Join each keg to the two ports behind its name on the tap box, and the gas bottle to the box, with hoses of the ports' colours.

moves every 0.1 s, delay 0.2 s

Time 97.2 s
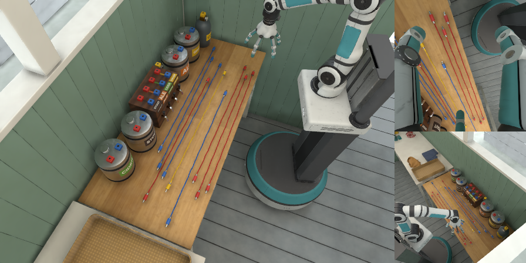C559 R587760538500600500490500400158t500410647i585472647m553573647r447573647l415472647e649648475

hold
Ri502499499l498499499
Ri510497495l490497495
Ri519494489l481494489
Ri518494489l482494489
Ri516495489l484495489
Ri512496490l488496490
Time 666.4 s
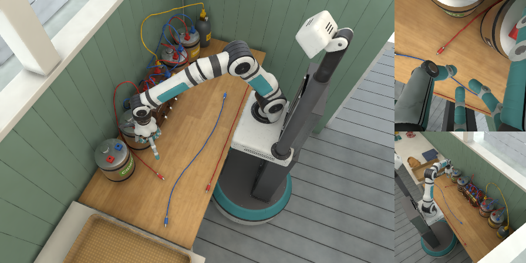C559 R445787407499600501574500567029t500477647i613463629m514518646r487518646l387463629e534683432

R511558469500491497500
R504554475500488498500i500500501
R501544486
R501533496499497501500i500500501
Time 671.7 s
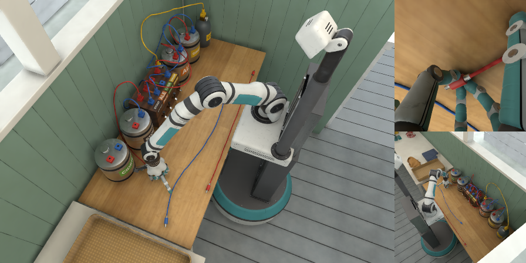C559 R449842391508599493564500577013t500487645i602467638m507514645r492513646l388464629e513708422

R504439504504495510500
R506441509498491515500
R504443514495486520500
R498444516495479524500
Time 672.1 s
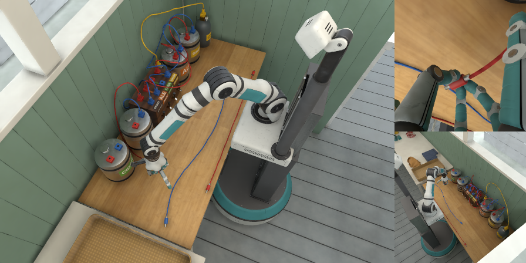C559 R449823392500600499562500579013t500487645i602467638m507514645r492513646l388464629e523696423

R492445517498475528500
R488443520500477531500
R487446521500484530500
R489454521498494526500
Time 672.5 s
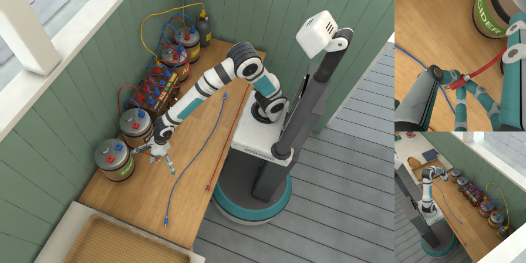C559 R447797399463592487528524593013t500487645i602467638m507514645r492513646l388464629e548675436

R490462520496501522500
R490464519494504521500
R490466522495504522500
R491469529497506524500
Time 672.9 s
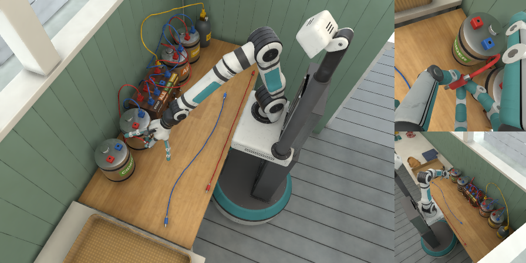C559 R442779406436575482511532594013t500487645i602467638m507514645r492513646l388464629e559670441

R491472532501507525500
R493479529508507523500
R494486527515508521500
R495492531522511521500
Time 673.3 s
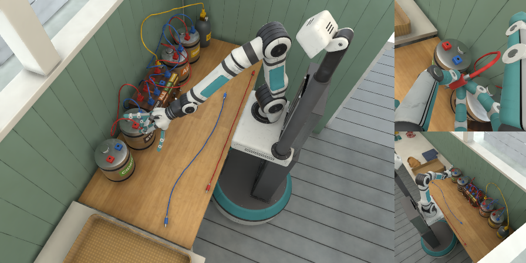C559 R436764418412545486505537593013t500487645i602467638m507514645r492513646l388464629e566668444

R493499534526513520500
R486520527520510515500
R479539517511506509500
R477546509505503504500
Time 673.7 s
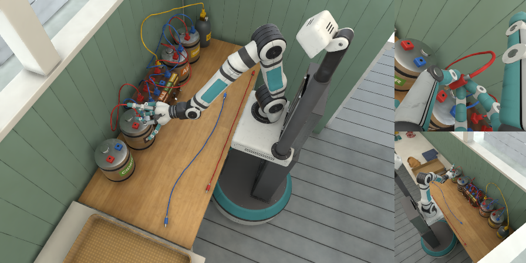C559 R433762432402519511513509599013t500487645i602467638m507514645r492513646l388464629e553672440

R480541505
R486531503
R491521502
R496510501
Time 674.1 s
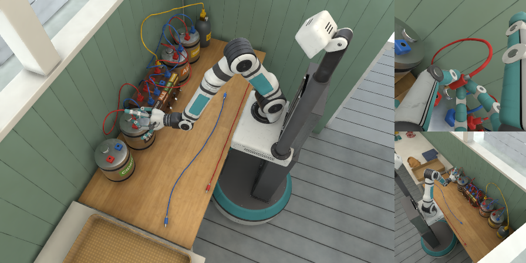C559 R424778435402513516516503599013t500487645i602467638m507514645r492513646l388464629e536681437

hold
hold
hold
hold
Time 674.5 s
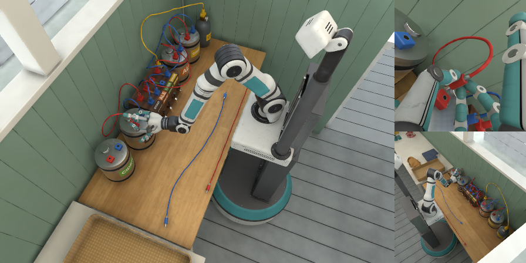C559 R421784436402513515516503599013t500487645i602467638m507514645r492513646l388464629e530686436

hold
hold
R502501504499502500500
R502503508499505501500
R502504511499507501500
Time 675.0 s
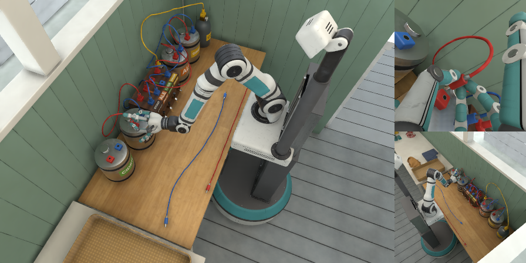C559 R422784436402513515516503599013t500487645i602467638m507514645r492513646l388464629e530686436

R502503511499508501500
R503504507
R502506503500502500500
R501506501
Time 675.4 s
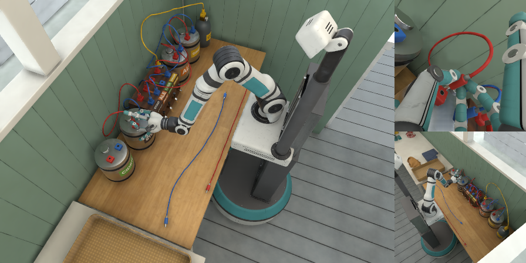C559 R422786440404513524525504597013t500487645i602467638m507514645r492513646l388464629e528687435

R501505501
R502504500
R502504500
R502503500
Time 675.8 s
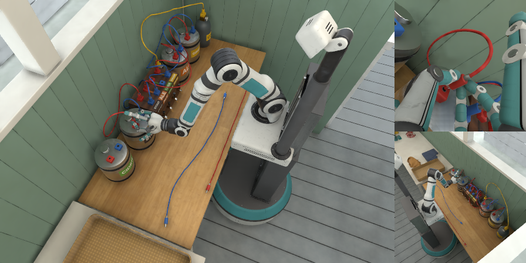C559 R422789441404513526526504596013t500487645i602467638m507514645r492513646l388464629e526689435

R501502500
R501502501
hold
hold
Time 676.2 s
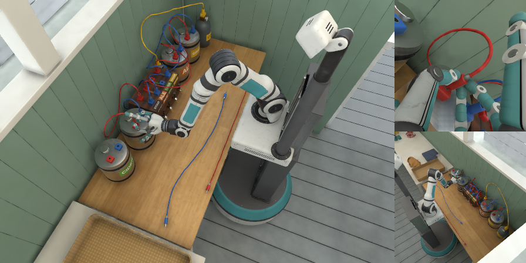C559 R422790440404513526526504596013t500487645i602467638m507513645r493513646l388464629e525690434

R502503500501500500500
R502504500502500501500
R501505500503500501500
R501506500503500500500
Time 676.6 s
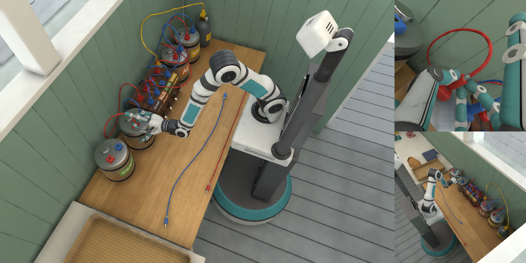C559 R422790440404512526526504596013t500487645i602467638m508513645r493513646l388464629e524690434

R502505500502500500500
hold
hold
hold
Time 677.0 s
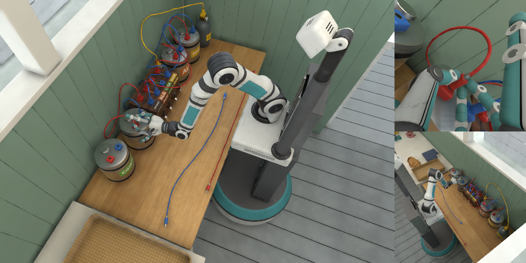C559 R422791440404510526526501597013t500487645i602467638m508513645r494514646l388464629e523692433

hold
Rt500527479m487479484r512477483
Rt500498496m506508500r494508500
Rt500487497
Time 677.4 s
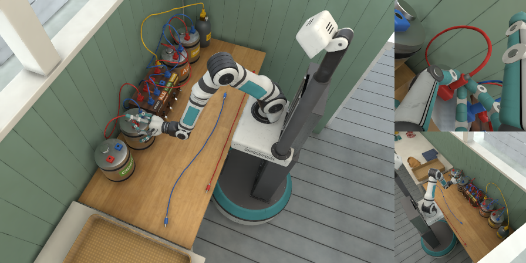C559 R422791440404510526526501597013t500487645i602467638m508513645r494514646l388464629e523692433

Rt500487497
Rt500484498m505508499r494507499
Rt500494503m504505501r495505501
Rt500500504m502502501r497502501
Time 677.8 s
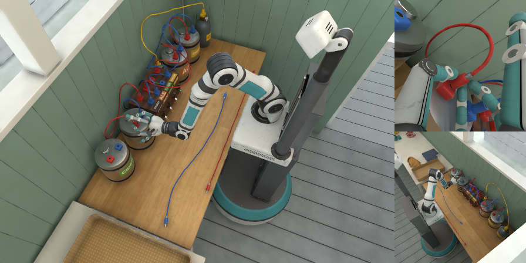C559 R422792440404510526526501597032t500475642i602467638m513520645r489520645l388464629e522693433

R501499501t500504504r499500501
Rt500504502
Rm499499500r500499500
hold
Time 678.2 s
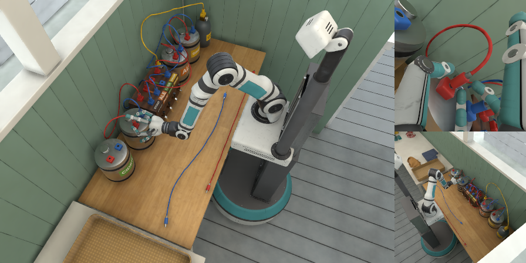C559 R422792440404510526526501597039t500473646i602467638m516523646r485523646l388464629e522693433

hold
R502497501
R502495501500499499500
R502493502499497493500
R501491502497494487500
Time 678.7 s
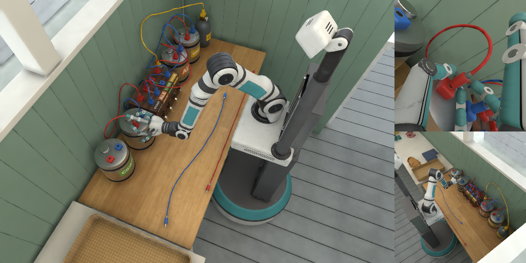C559 R422792440404510526526501597037t500475646i602467638m515522646r485523646l388464629e523692434

R501490502496488482500m500499501r500499501
R501491503497483479500t500499500
R501491503498482477500
R500491503499485476500r500499500
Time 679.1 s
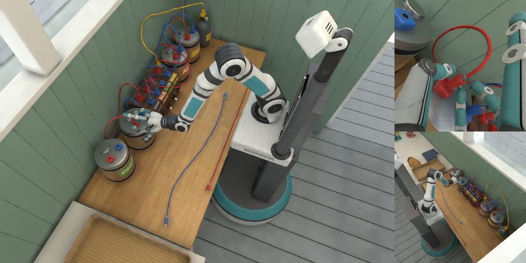C559 R422789440406530513514500599037t500475646i602467638m515522646r485523646l388464629e535681442

R499491502500492475500
R499492502501497473500
R499492500501499472500
R499493500501500472500
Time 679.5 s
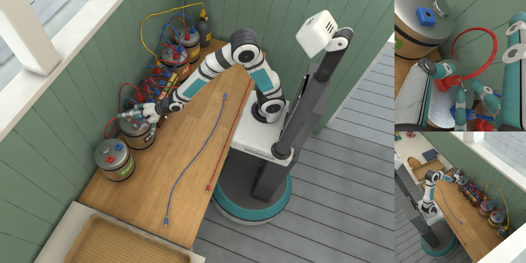C559 R422787441421561497497500600037t500474646i602467638m515521646r485522647l388464629e544676446

R498494500502500471500
R498495500502500470500
R498496500501500470500
R498497500501500472500
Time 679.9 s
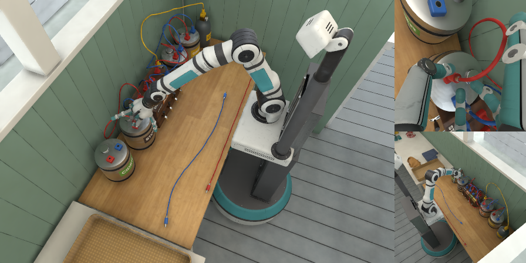C559 R421785441453588498496500600037t500474646i602467638m515521646r485522647l388464629e538679446

R499498500501500476500
R501498500501500485500
hold
hold
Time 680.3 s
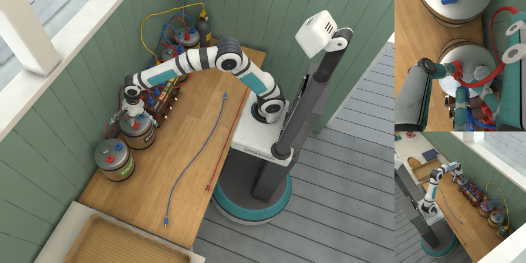C559 R421785441485599500496500600037t500474646i602467638m515521646r485522647l388464629e526687445

hold
hold
hold
Rt500514501i497501502m495492501r505492501l502501502
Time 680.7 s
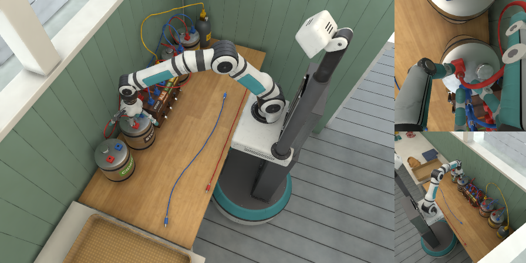C559 R421785441490600500496500600037t500474646i602467638m515521646r485522647l388464629e524689445

Ri495501503l515505512
Rt500514499i483505509m494492500r505492500l520507514
Rt500507499i479507511m494492499r506491499l520507513
Ri478507510m495493499r505493499l521507511
Rt500504499i478507507l522507509
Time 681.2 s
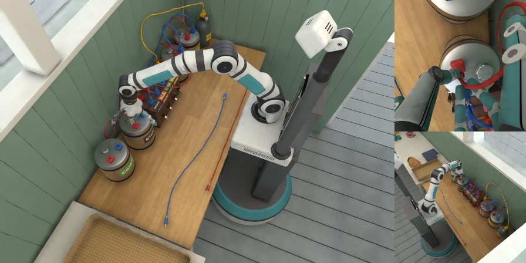C559 R421785441490600500496500600016t500488647i593470644m510514647r490514648l402468640e524689445

Rt500505499i477507506l522507507
Rt500505498i477508504m497497498l523507505
Ri477508502m496495497l523507503
Rt500504497i477508500m495493496l520506502
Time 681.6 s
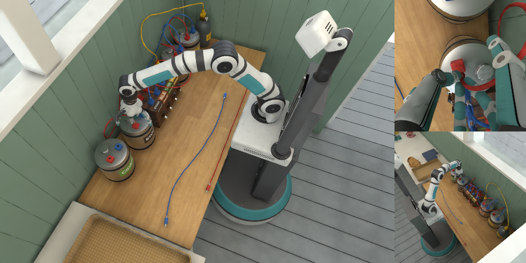C559 R421784441490600500496500600006t500490647i566478654m507510648r493509647l427476650e524689445

Rt500504496i477507498m494491495l518506501
Rt500503496i478507497m494490494l516505501
R501500501i480506496m493489494l516505500
R501504501
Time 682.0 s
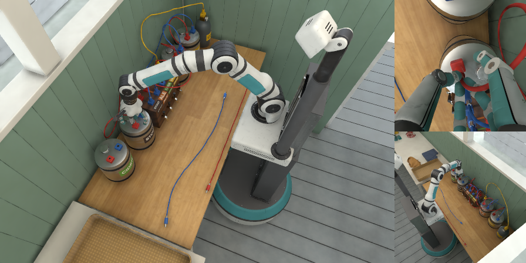C559 R421785441490600500496500600006t500490647i539487654m506509647r493508647l450484653e524689445

R502508501
R502512500
R502516500t500502502i486505496m500501499l515505498
R502518500t500503503m500501499l515505498
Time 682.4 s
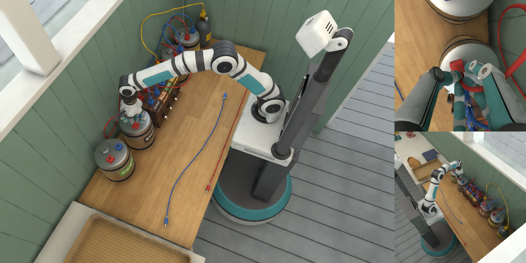C559 R421785441489599500496500600005t500489645i524492651m506508647r492508647l463488653e524689445

R503520500t500507501m500502499r503501500l515505497
R503520501t500506501m498501499r504501500l516505496
R502519502t500504499i495501498m497498498r504498499l514505496
R500512503t500501498i494501497m496494497r504495498
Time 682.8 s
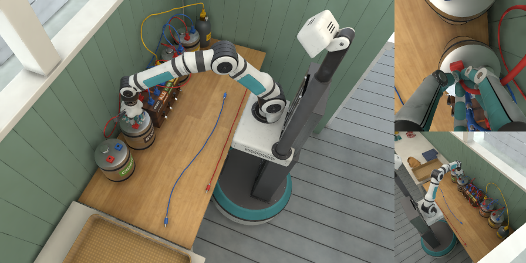C559 R421787440489599500496500600007t500492648i512497648m507511647r494511647l478493651e523690445

R500508503
R500503503
R501500502t500498499i498501499m499496500r500497499
R501499502t500498498i497503498m498494499r501496498l505502497
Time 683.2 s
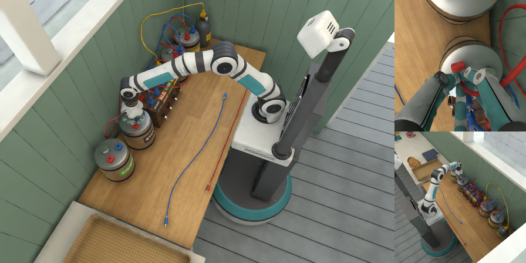C559 R421788440490599500496500600006t500491648i511496648m507511647r494510648l487495649e523690445

Rt500499496i497504497m497493498r501495496l508504495
Ri495506496m496492497r503494496l511505493
Rt500503497i494507495m496492495r504494495l512507491
Rt500495499i509500500m506506500r494507500l495500499
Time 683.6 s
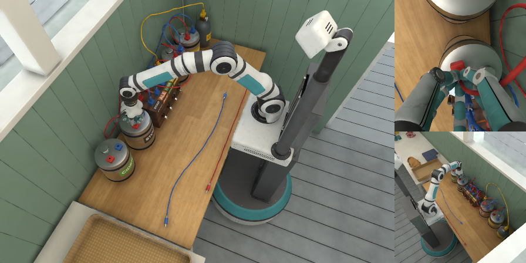C559 R421787441490600500496500600007t500488646i511495647m507509648r493509647l488495648e523690445

Rt500487497i509497500m506508501l490498500
Rt500486497i508494500m506508500r494508500l491497500
Rt500482500i508494500m505508500r495508500l491496500
Rt500485503i509496499m505508499r495509499l489496500
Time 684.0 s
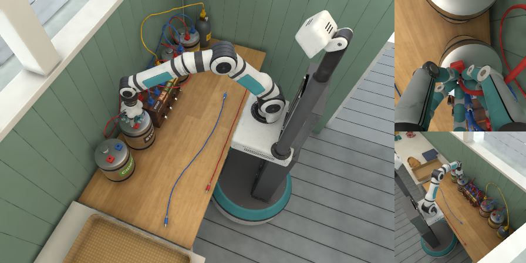C559 R421788441490600500496500600023t500478642i518495647m511514648r488514646l483495646e523690445

Rt500490504i511497500m505508499r494510500l488496501
Rt500496503i512497501m506509499r492512501l487496501
Rt500499502i510498501m506509500r494509502
Rm505507500
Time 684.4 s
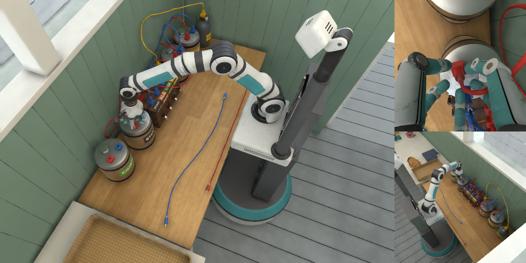C559 R421788441490600500496500600047t500464646i529490646m517522646r482524645l471490646e524690445

Rl497499500
hold
Rl499500500
hold
R501496501
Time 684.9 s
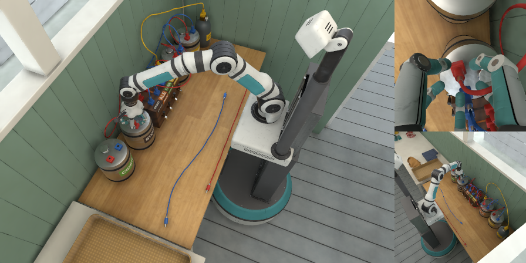C559 R421788441490600500496500600057t500463647i535489647m521529647r479529647l465488647e524690445

R501482501
R501465500
R502453500
R502452500
R501468501
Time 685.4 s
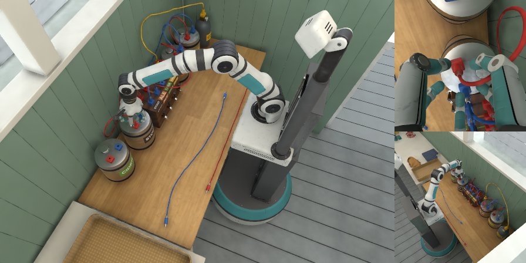C559 R421778441490599500496500600057t500463647i535489647m522529647r479529647l465489647e527687445

R501488501
hold
hold
hold
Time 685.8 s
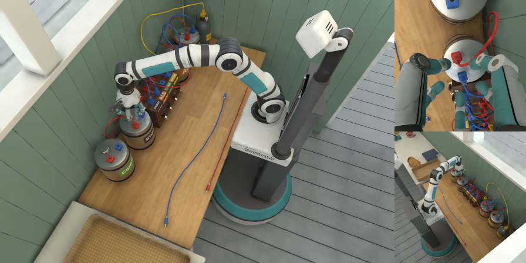C559 R421767441490599500496500600057t500463647i535489647m522529647r479529647l465489647e528686445

hold
hold
hold
hold
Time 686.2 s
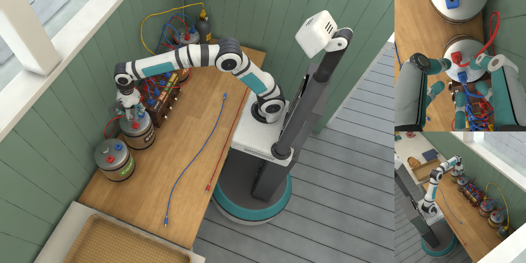C559 R421767441490600500496500600057t500463647i535489647m522529647r479529647l465489647e528686445

hold
R501490501t500503500i558481496m498498500r502497500l442481496
R504481502500501500500t500507500i578474482m496495500r504494500l422475483
R516477510499506501500t500510500m494492500r506492500
R531479521499512502500t500511500m493491500r507491500
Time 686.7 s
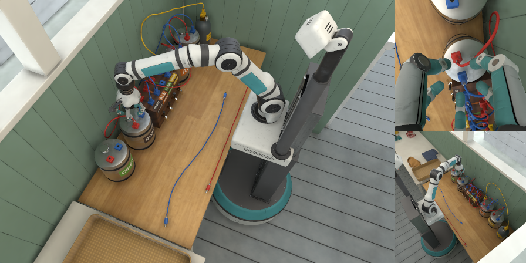C559 R421765441490600500496500600054t500465647i560481651m521529647r479528647l440480651e529685446

R547486532498518502500t500509496i509497493m495493497r506492496l491497492
R558495540498523502500t500501500i503499497m500499500r501499500l497499497
R563502543498527502500t500501500m499499500r501499500
R564504544498528501500t500505498m497496498r503496498l499500499
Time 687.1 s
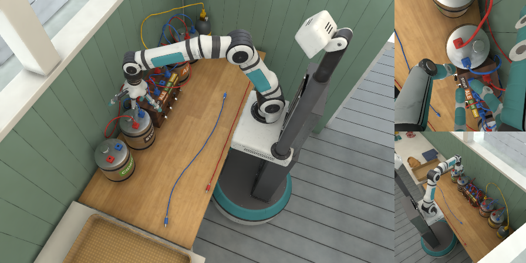C559 R436759450487599500516502599031t500477645i612463630m514520645r487519645l389464631e547674449

R564505544498529501500t500521488i499501501m488484490r512484490l504501504
R564506544498529500500t500500501i503499497m500499501r500500501l499500499
R564508544498530500500t500503499i502500498m498497499r502497499l501500501
R563509544498531500500t500508496i500501500m495493496r505492496l502501502
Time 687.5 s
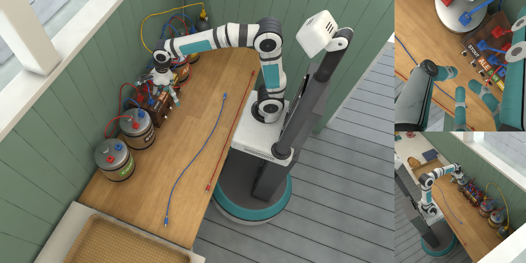C559 R459760467485599502550506586020t500483642i610464632m511515643r490514643l389464630e565669451

R563511544498532500500t500494504i504499496m503505503r496505503l497499497
R562513545498533500500i504499496
R561516545499532500500i504498497l496499496
R560519545499531500500t500495502i504498496m503504502l497499497
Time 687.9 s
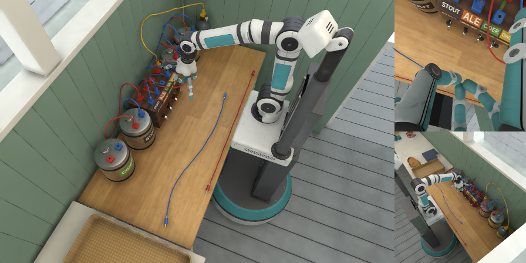C559 R489765487486599505586510550012t500486643i608465634m509512643r491511643l390465632e587667446

R559523544499529499500
R558526544500527498500i503499497l497499497
R555531544500523498500
R553535544500519497500
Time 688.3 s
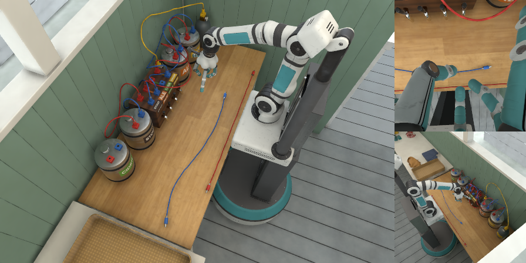C559 R515774505488599508599511508029t500478647i612464630m513518647r487518647l389464631e591667440

R551539544499514496500
R547540542499509496500
R539535535499505497500
R530527527499503497500
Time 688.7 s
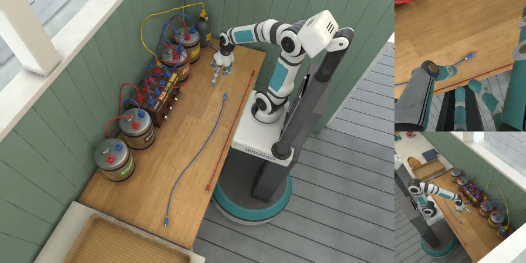C559 R537789523494599509598508482029t500478647i613463629m513518647r487518647l389464631e583667449

R517515516
R505505507501500499500
hold
hold
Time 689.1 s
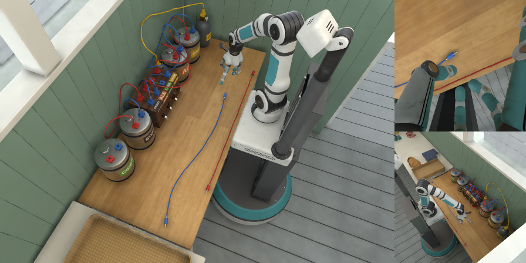C559 R548799531496600507597505478029t500478647i613463629m513518647r487518647l389464631e579667458

hold
hold
R500500500
R500501500
hold
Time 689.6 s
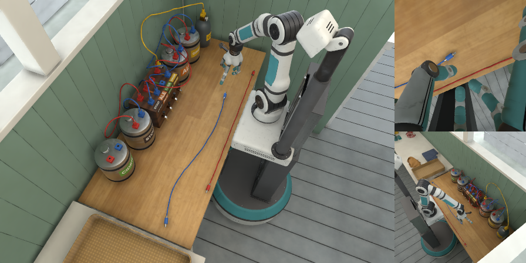C559 R548799532497600508597505478029t500478647i613463629m513518647r487518647l389464631e579667458

R500500500
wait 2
B500504500
B501516500
B502529500
